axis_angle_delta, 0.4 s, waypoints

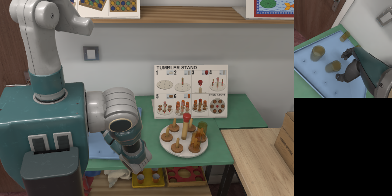R 497 -18 1023, -2 -2 -100, 100 8 -3, 60, tips 15 9 124, 24 84 125, 7 85 125, -10 40 66, -22 39 59. Base. Camera -535 -111 1867, 81 -18 -56, -19 -98 4

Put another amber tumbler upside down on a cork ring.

position: 0.3 0.6 -0.6; rotation: 0.78 -0.28 0.57 0.7; thumb: 0.0 0.1 0.0; index: 0.0 0.0 0.0; middle: 0.0 0.0 0.0; ring: 0.0 0.0 -0.1; little: 0.0 0.0 0.0
base: 0.0 0.0 0.0
